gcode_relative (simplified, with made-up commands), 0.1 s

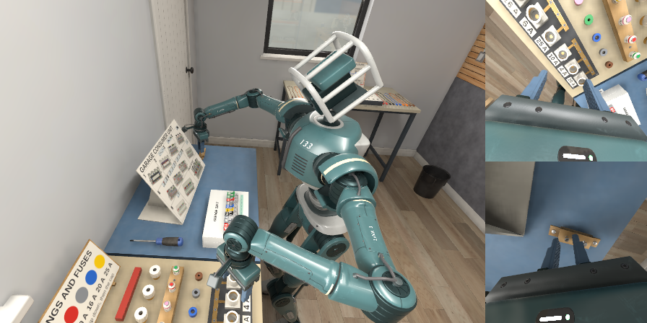R 452 -509 49, 0 0 -100, 33 -94 0, 25. L 391 376 193, 1 -1 -100, 51 -86 1, 70. Base. Camera 473 730 847, -17 -80 -58, -98 17 6

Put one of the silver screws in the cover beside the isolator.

T1 G91 G1 X0.0 Y-0.3 Z-3.7
